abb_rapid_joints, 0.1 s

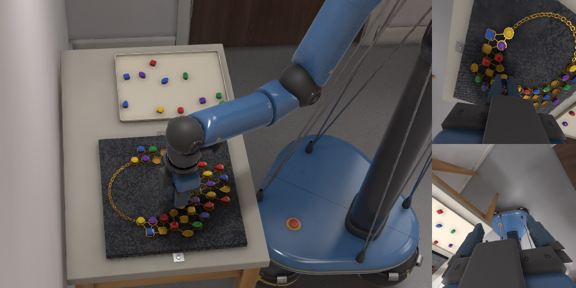R joints -27 27 86 0 -114 27, 532 11 141, 0 0 -100, 0 -100 0, 94. L joints 63 17 87 0 -104 -14, 286 623 56, 0 0 -100, 76 -65 0, 15. Torso joints 760. Base. Camera -69 1438 1387, 21 -58 -79, -90 -44 9
T_ROB_R: MoveAbsJ [-26.7,27.5,86.5,0.0,-114.0,26.7], vmax, fine, tool0;
T_ROB_R: g_MoveTo 94.0;
T_ROB_L: MoveAbsJ [63.3,16.7,87.5,0.2,-104.2,-13.8], vmax, fine, tool0;
T_ROB_L: g_MoveTo 14.8;
Set_torso [760.1];
Set_base [0.0,0.0,0.0];

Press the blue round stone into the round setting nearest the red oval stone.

T_ROB_L: MoveAbsJ [63.1,16.6,87.4,0.2,-104.1,-13.8], vmax, fine, tool0;
T_ROB_L: g_MoveTo 0.2;
Set_base [0.0,-0.1,0.0];
